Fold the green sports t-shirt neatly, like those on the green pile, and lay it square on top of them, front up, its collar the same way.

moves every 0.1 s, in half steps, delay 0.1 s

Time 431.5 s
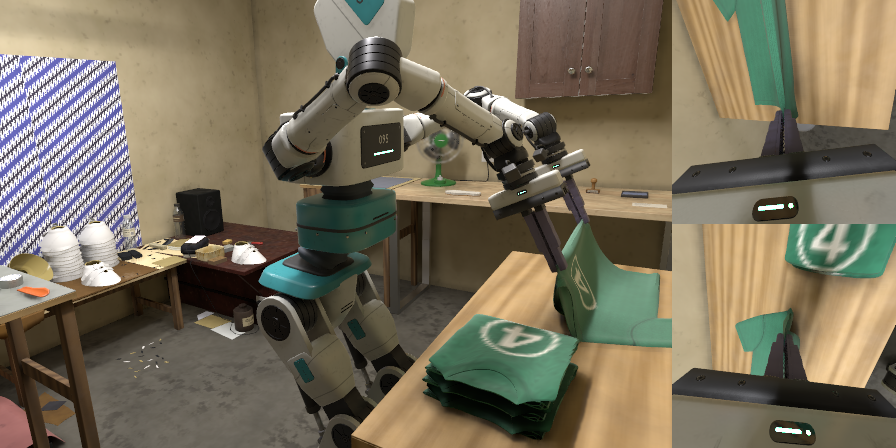C514 R602578456537589475425545549003e515487442 L654578535537589475426545550004e611501623

R477526516497500497500 L477526516497500497500e495518522
R476526515497500497500e498516488 L477526516497500497500
R476528515497500497500e498526481 L476528515497500497500
R476528515497500497500e500522487 L476528515497500497500e497526521
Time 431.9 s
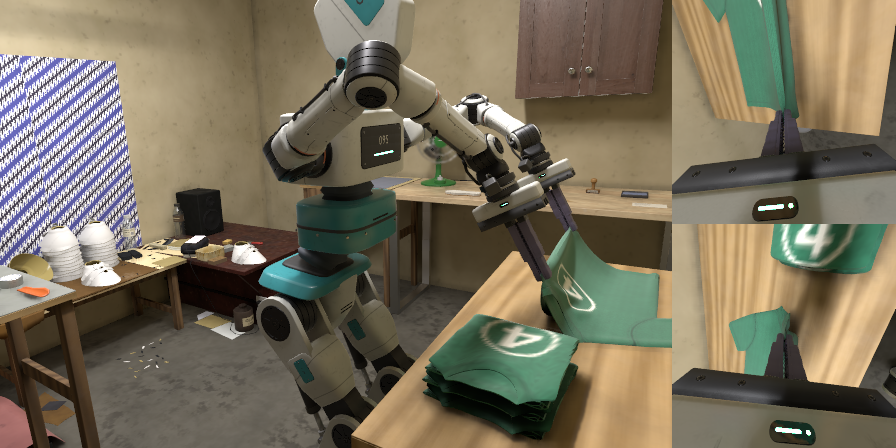C514 R596584459540588473427548548003e514489441 L649584538540588473427548549004e610506628

R477528516497500497500e503514495 L477530516499500496500e495534522
R477526516497500497500e506512498 L477528516497500497500
R476526515497500497500e507510499 L477526516497500497500
R476526515499500496500e506508501 L476524515497500497500
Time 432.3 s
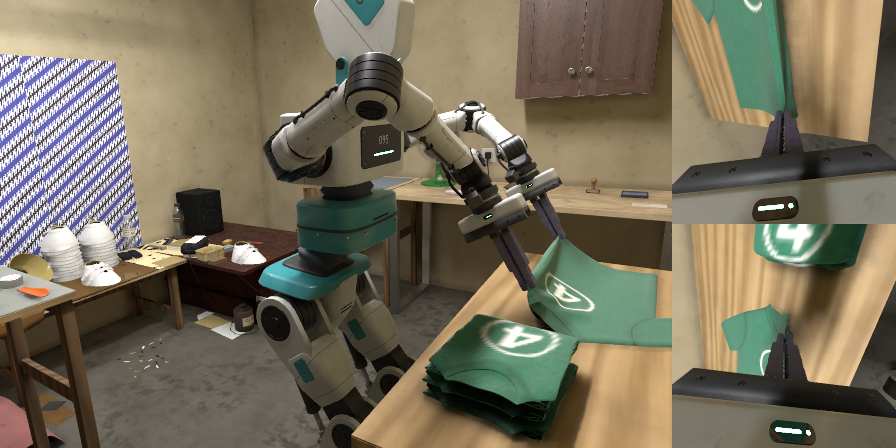C514 R591590463542586472428551547003e515493439 L644590542542586472428551548004e609511633

R476524515497500497500e507510499 L476524515497500497500
R476522515497500497500e508512501 L477522516497500497500
R477520516497500497500 L477520516
R477520516 L476518515500500497500e492522519
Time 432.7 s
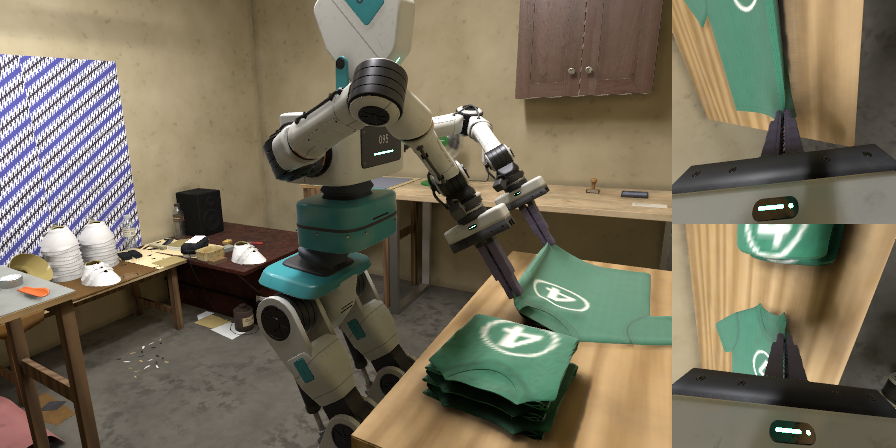C514 R586595466544585471429553547003e516495439 L639595545544585470430553547003e607514637

R479518515499500498500 L477518516499500496500e491524518
R477516513499500498500 L479518515e491520518
R477514513499500498500 L480516514
R477516513499500498500 L479516515499500498500
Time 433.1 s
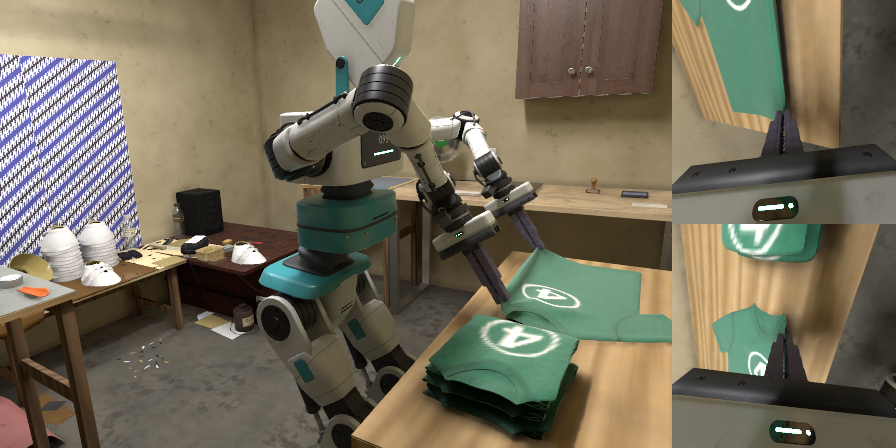C514 R581599469546584470430555546003e518497439 L634599549546583469431555546003e606519641

R480514514499500498500 L480512514
R482512512499500498500 L482512512499500498500
R483510511499500498500 L483510511
R483510511 L483508511499498498500
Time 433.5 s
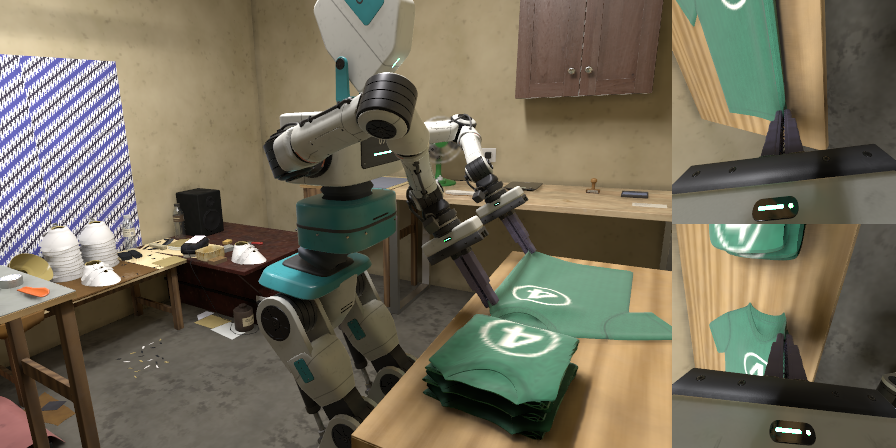C514 R577602472547583469431556545003e520500439 L629602551547583468431556546003e604521643

R485508510499500498500 L485508510
R488506507e506506501 L488508507499500498500e492514509
R493504504e504502502 L494504505
Re503500503
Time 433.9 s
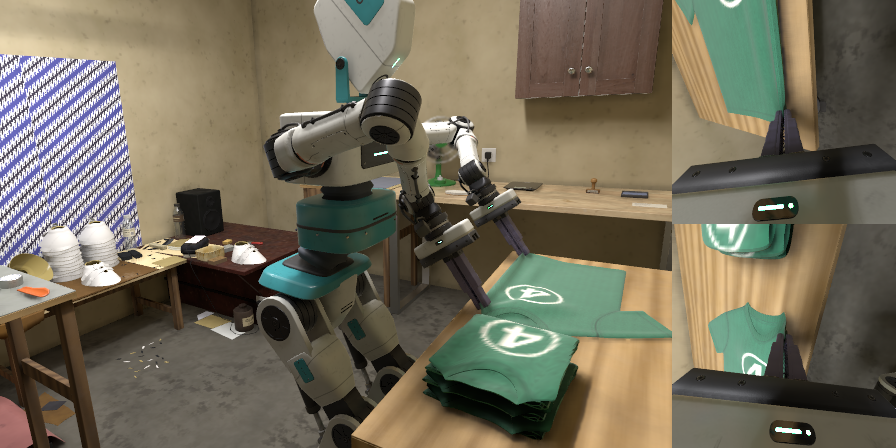C514 R574604474548582469431557545003e521502439 L626604553548582468432557545003e602523645

hold
hold
hold
R500500500500500500518 L500500500500500500519
hold
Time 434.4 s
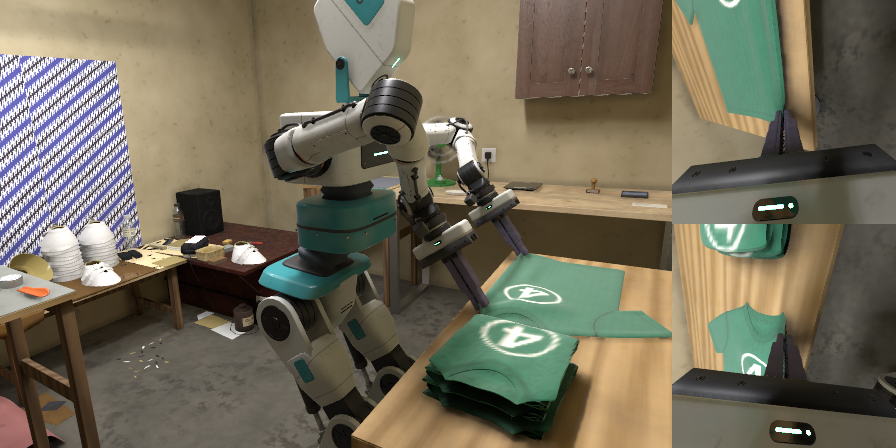C514 R573604474548582469431557545003e522502440 L626604554548582468432558545003e602524646

hold
hold
hold
hold
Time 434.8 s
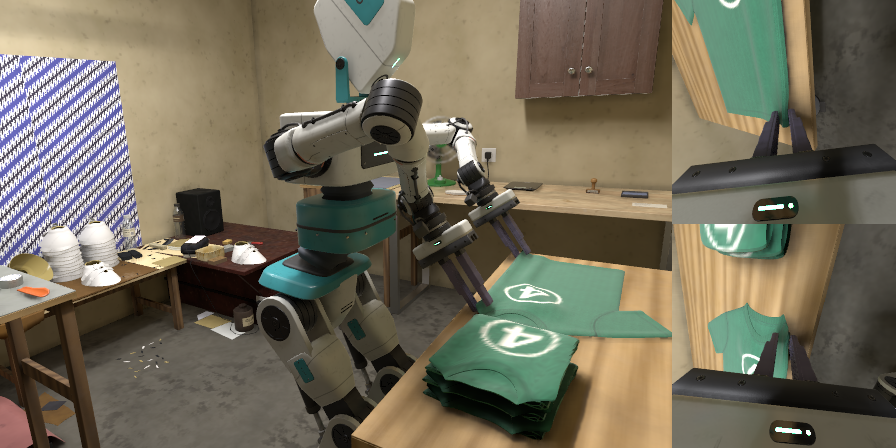C514 R573604474548582468431557545021e522502440 L626604554548582468432557545023e602524646

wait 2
R498496501 L498498501
R494492505 L493494504501500502500
R489488506501500502500 L489488506
R489484506503500503500 L489484509503500503500
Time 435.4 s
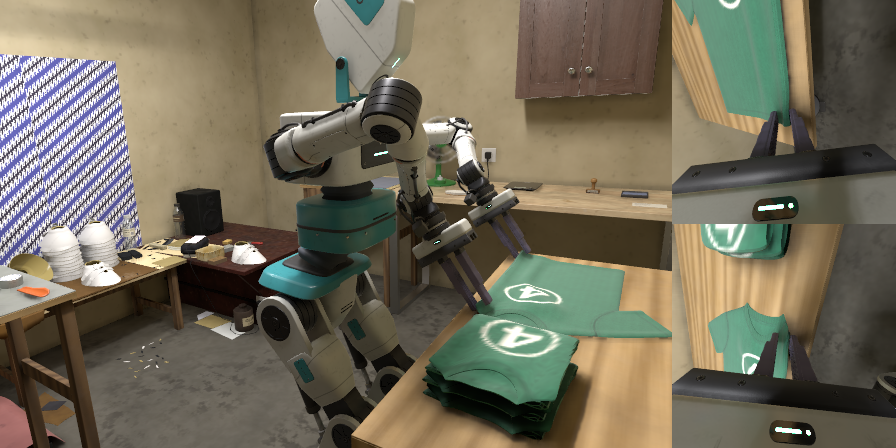C514 R572603475548582469431557545021e521502440 L625603554547582468431557545022e601524646

R489482506503500503500 L489482509504500505500
R491480508503500503500 L491480505
R494480505505500509500 L495480504505500506500
R494482502508500516500 L495482507510500515500
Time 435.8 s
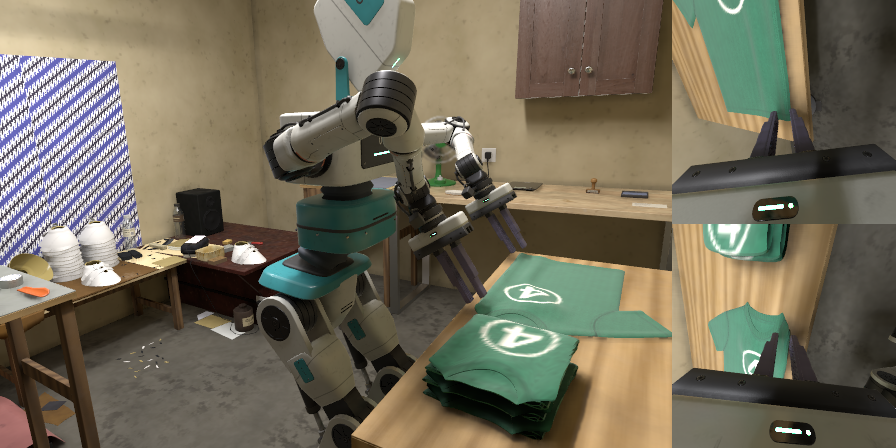C514 R570599476546584470430555546021e519499439 L623599556546584469430555546022e600523648

R496482501513502523500 L497482503515500521500
R497482503518502529500 L498482501520500528500
R500482500520500530500 L500482500520500530500
R503484497521500529500e482490494 L502484499520500530500
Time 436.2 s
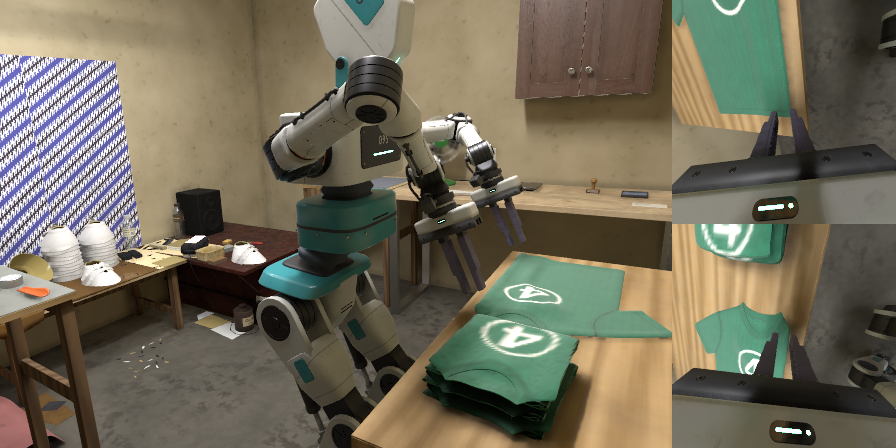C514 R569595477531592478423538551021e514493438 L622595556532592479423538551022e603519645

R506484498520500528500 L503484497518500529500
R507484496517500527500 L506484495517500527500
R507486496515500524500 L508486494516500523500e523474453
R507490496514500520500 L508488494514500520500
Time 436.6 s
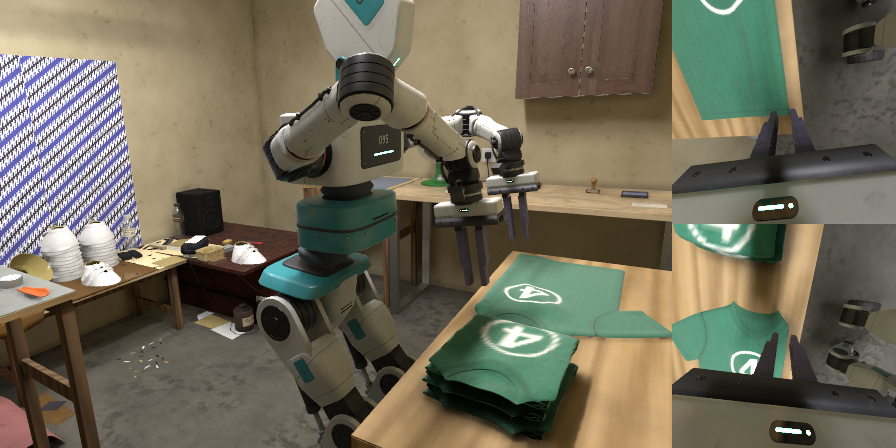C514 R570591476511599492418513555021e512493437 L623591556511599492418513555022e608515635

R505492496511498514500 L506490495510500515500
hold
R502498499
hold
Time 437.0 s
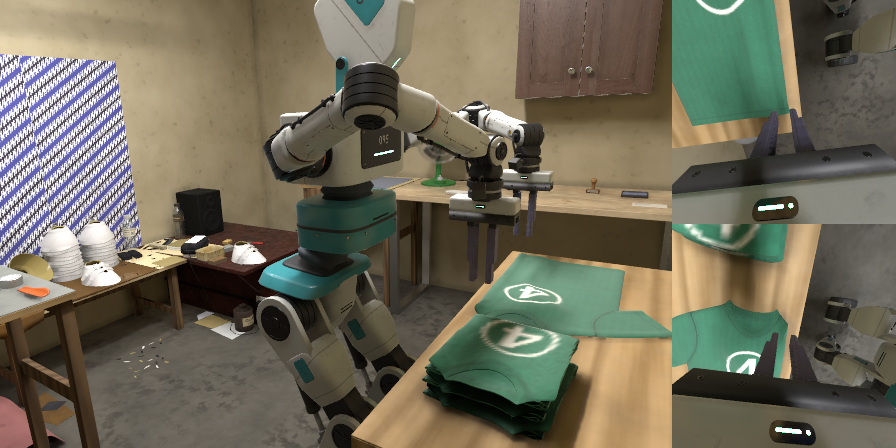C514 R572590475500600500416500555021e513496436 L624589555500600500417500556022e611512628

hold
B503500500
B513500500
B528500500
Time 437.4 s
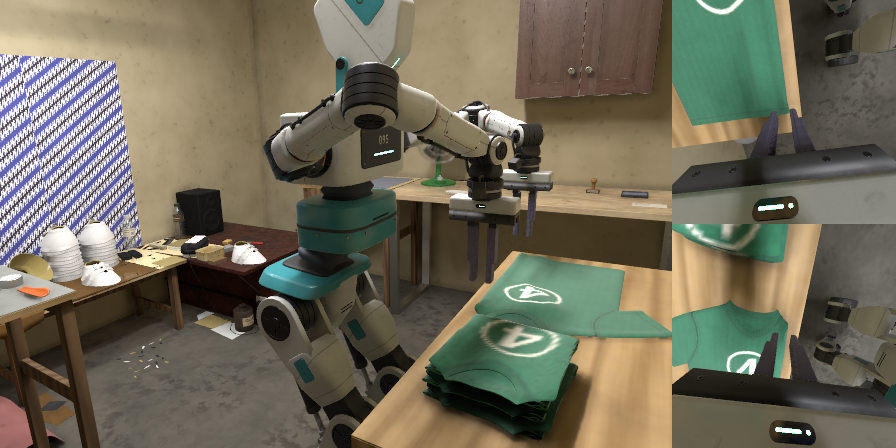C514 R572589475500600500416500555021e513496436 L625589555500600499417500556022e612512628

B542500500
B552500500
B557500500
B557500499
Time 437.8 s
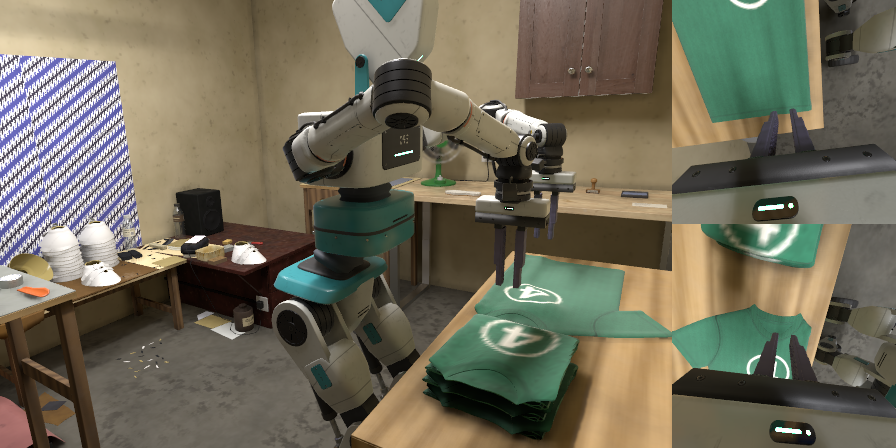C514 R586590466501600500416501555021e527496427 L638590545500600499417501556022e625512619

B551500499
B540500500
B526500500
B511500500
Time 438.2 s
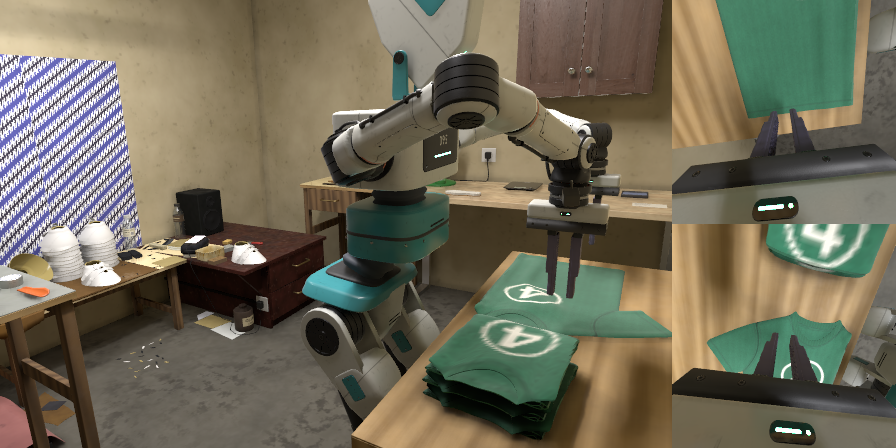C514 R604590453500600500417500555021e545496414 L657590533500600500417500556022e644512606

hold
hold
R500502500500500500524 L500502500500500500524 B501500500
R502508499 L502508499
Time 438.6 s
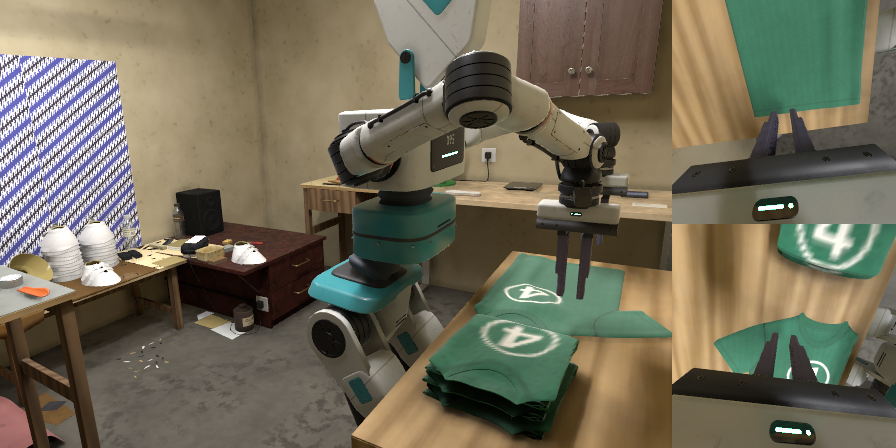C514 R606589452500600500416500555021e548496413 L659589531500600500417500556022e646512605

R502514499 L502514499
R500516500 L500516500
R500520500 L500520500
R501526502 L500526500
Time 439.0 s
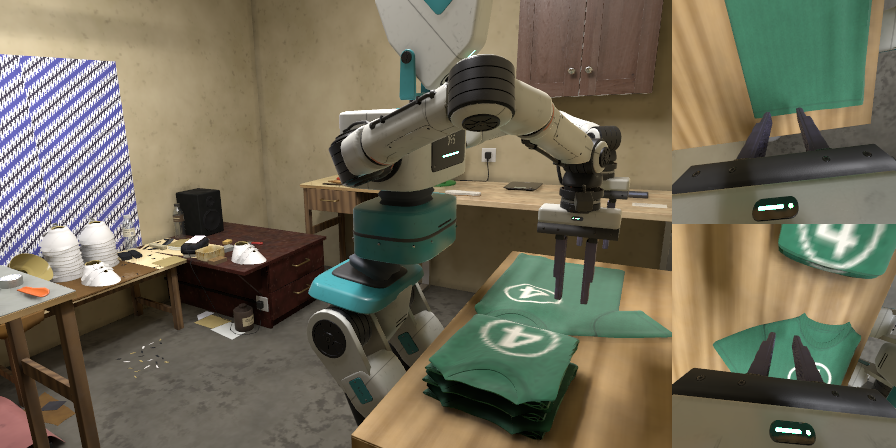C514 R607592452500600500416500555043e549497412 L660592531500600500417500556046e647512604

R501528502 L500528500
R500530500 L500528500
R502530499 L502530499
R503528500 L503530500
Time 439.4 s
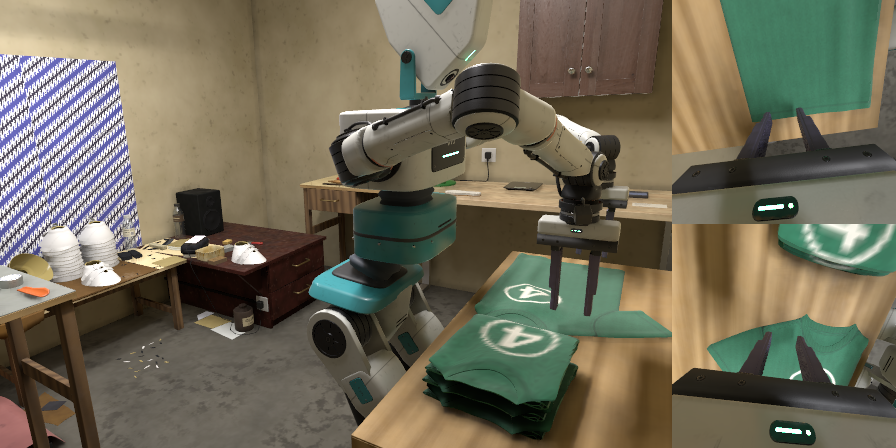C514 R607598452500600500417500555045e551500412 L660598531500600500417500556046e647515603

R500528500 L500528500
R500526500 L500526500
R501522502 L500522500
R501518502 L500518500
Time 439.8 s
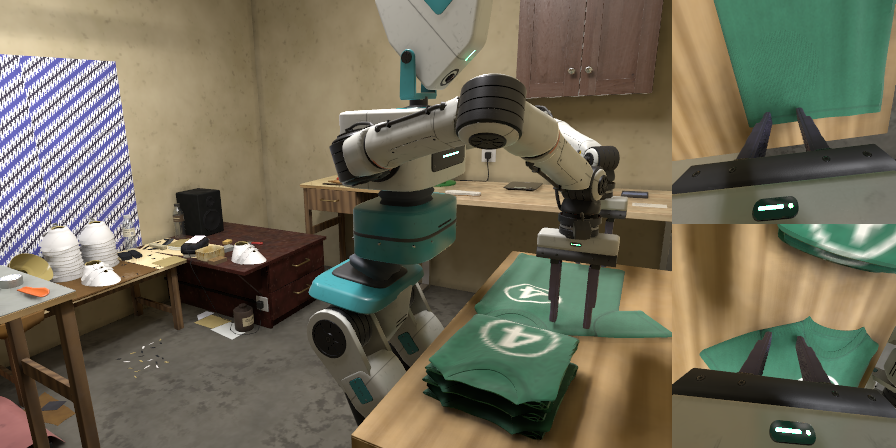C514 R607604452500600500416500555045e552504412 L660604531500600500417500556046e648517602

R500514500 L500512500
R500510500 L502508499
hold
hold
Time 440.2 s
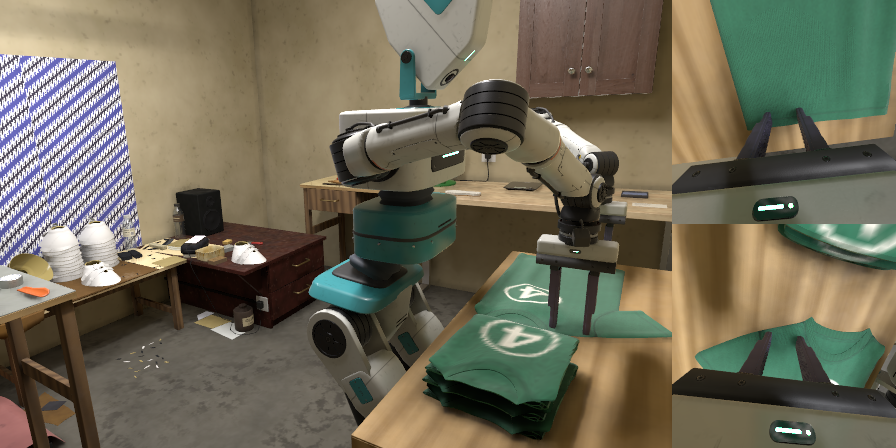C514 R607607452500600500416500555045e553505413 L660607531500600500417500556046e648518602

R500506500500502500497 L500504500500498500497
hold
L500504500500500500500
R500506500498500501497 L500504500500500500497
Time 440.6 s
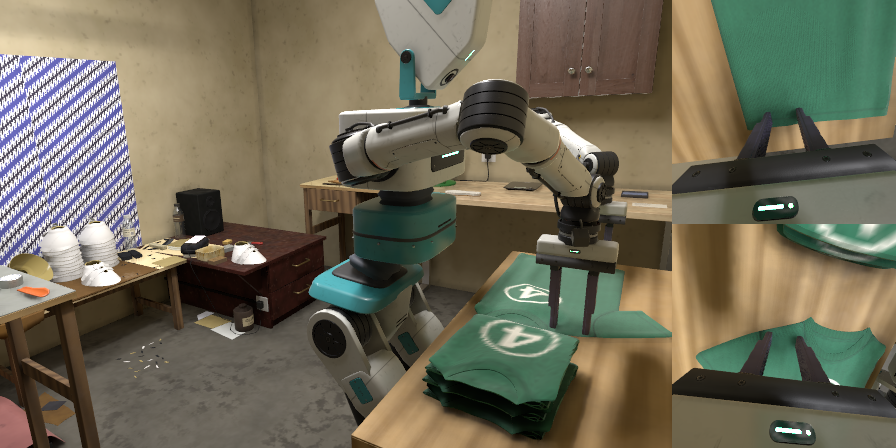C514 R607607452500600500417500556043e553505413 L660607531500600500416500555044e648518602

hold
R499506498500500500497 L501504502500500500497
hold
R499506498500498500497 L500504500500500500497
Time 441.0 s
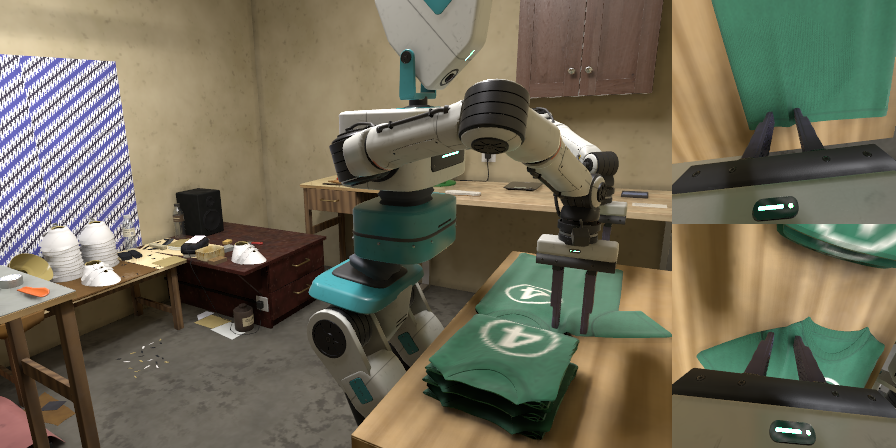C514 R607607452500600500417500556037e554505413 L660607531500600500417500555038e648518602

hold
R500506497500500500497 L500504500500500500497
hold
R500506500500500500497 L500504500500500500497
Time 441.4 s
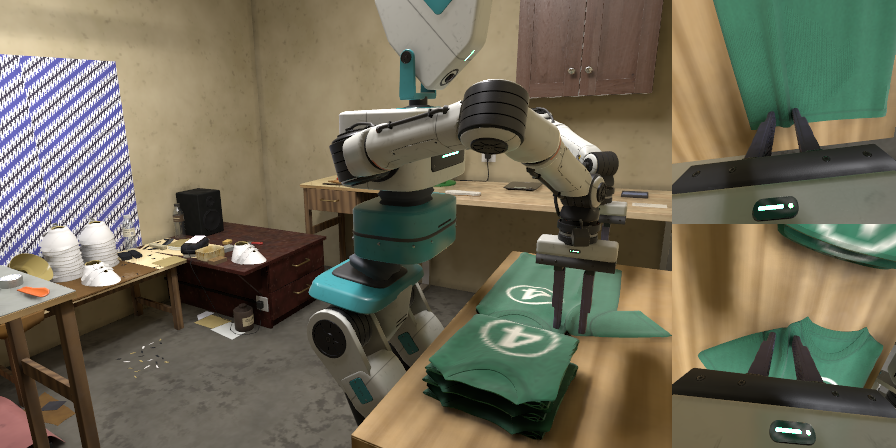C514 R607607452500600500417500555031e553505413 L660607531500600500417500555032e648518602

hold
R499506498498500501497 L500504500500500500497
hold
R499506498500500500497 L500504500500500500497
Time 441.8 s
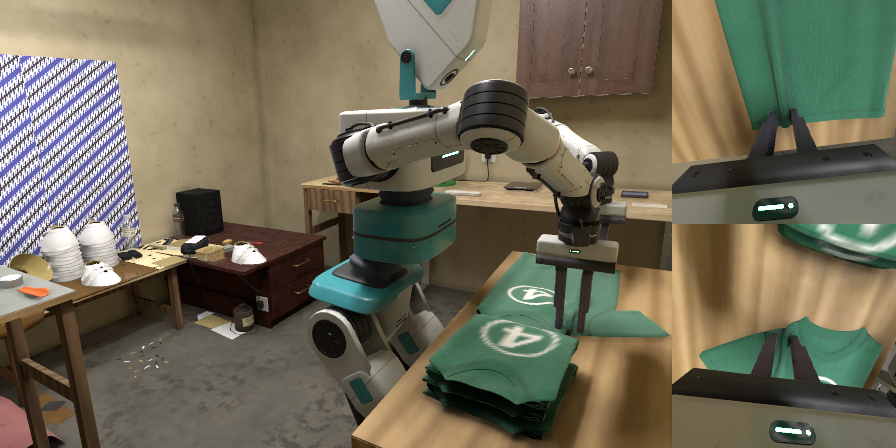C514 R608607452500600500417500555026e554505413 L660607531501600500417501555026e648518602

hold
R499506498500500500497 L501504502501500502497
hold
R500506497500500500497 L500504500500500500497
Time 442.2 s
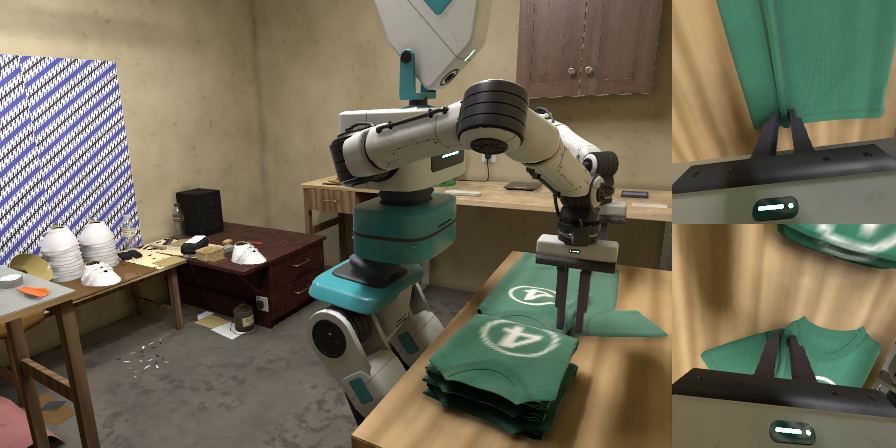C514 R607607452501600500417501555020e553505413 L660607531500600500417500555021e649518602

hold
R500506500498500501497 L498504501500500500497
hold
R499506498500500500497 L501504502500500500497
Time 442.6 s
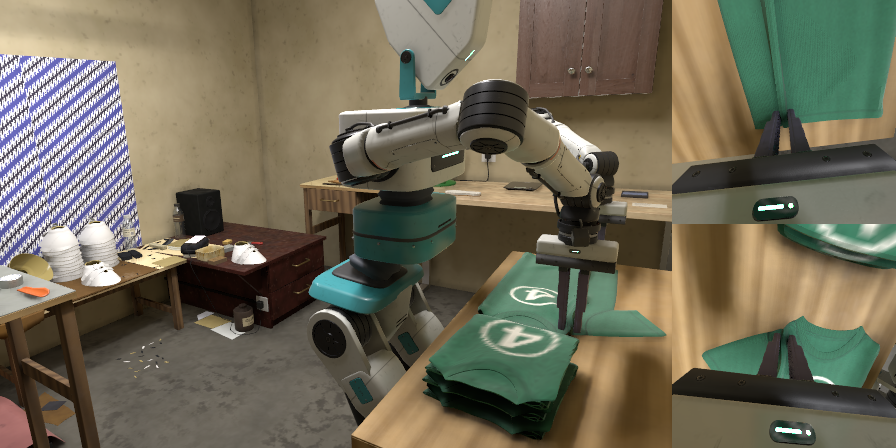C514 R608607452500600500417501555015e553505413 L660607531500600500417500555015e648518602

hold
R499506498501500502497 L500504500500500500497
hold
R499506498500500500497 L500504500501500502497
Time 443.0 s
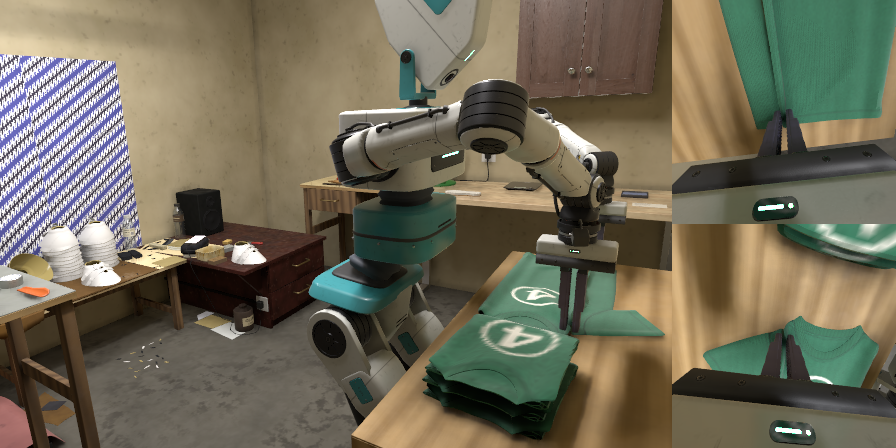C514 R608607452500600500417500555009e553505413 L660607531501600500417501555009e648518602

hold
hold
hold
hold
R496500501500500503497 L497498503500500500497
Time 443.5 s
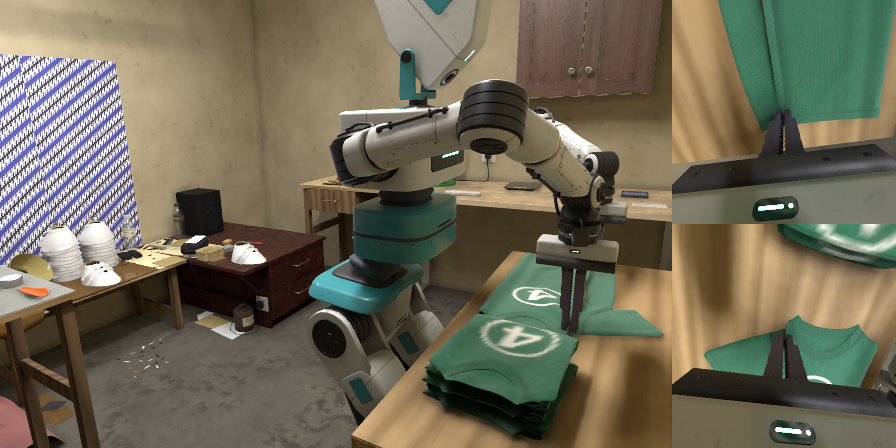C514 R608607452501600500417501555005e553505413 L660607531500600500417500555005e649518602

R494492502 L494492505
R491484505 L492484506
R489478506e493480501 L491478508501500502500
R488476507501500502500 L491476508
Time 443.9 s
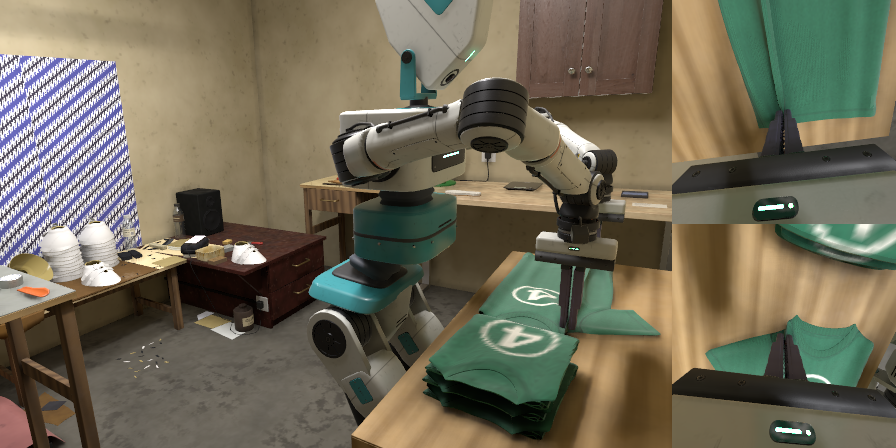C514 R606605452500600500417500556004e553504412 L659605532500600500417500555003e648517603

R488474507501500502504 L489474509501500502504
R486472509501500502500 L486472509503500503500
R485470510503500503500 L485468510e493482511
R484468508 L483468511503500503500
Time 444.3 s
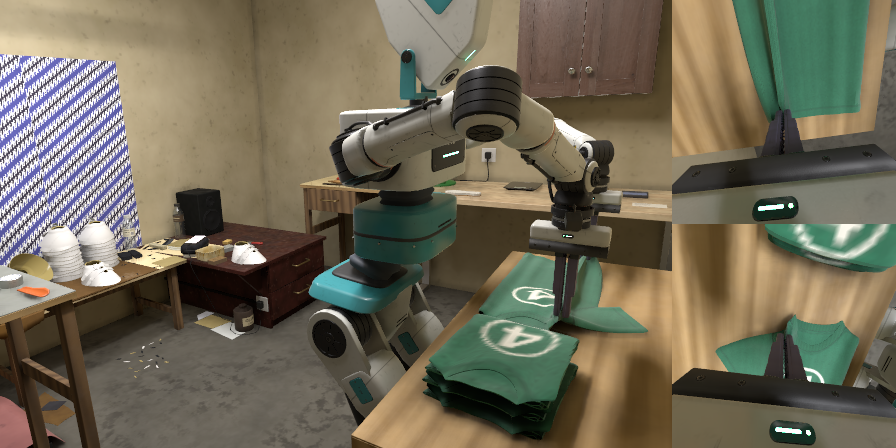C514 R604599454499600501417499555004e550500412 L656599533499600501417499555003e647516605

R480464511501500504500 L482466512
R482462512501500504500 L480464514503500503500
R480462514 L481462515503500503500
R479462515503500503500 L480460514502500506500
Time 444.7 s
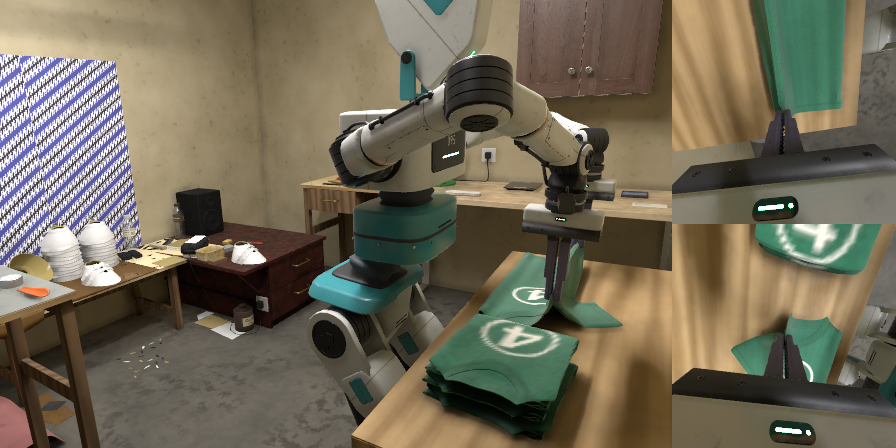C514 R600592457497600502417496555004e547497412 L653592536497600502417497555004e645513608

R477460513504500505500e486476501 L477458513
R476460515502500506500 L476460515504500505500
R474460516501500504500 L476462518
R471464519504500505500 L472464520504500505500
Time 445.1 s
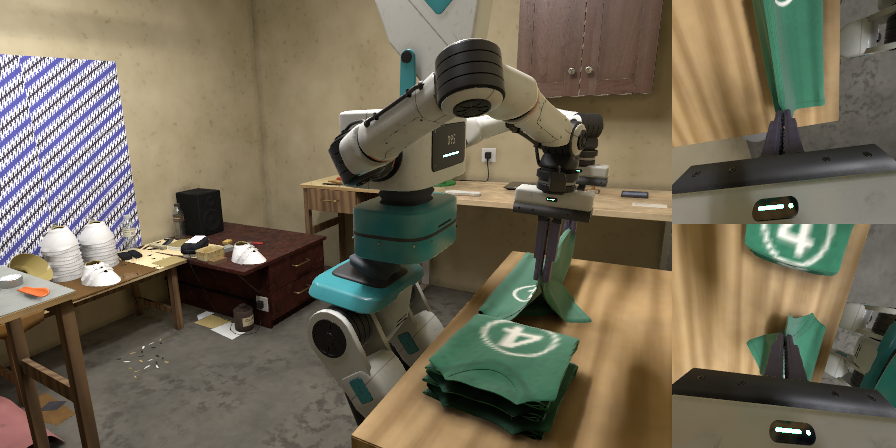C514 R595583460494600504417493555004e544491412 L648583539495600503417494555004e643511611

R470466520504500505500 L470466520504500505500
R468468521502500506500 L468468521504500505500
R465470524502500506500 L465470524504500505500
R467472522504500505500 L465474524505500506500
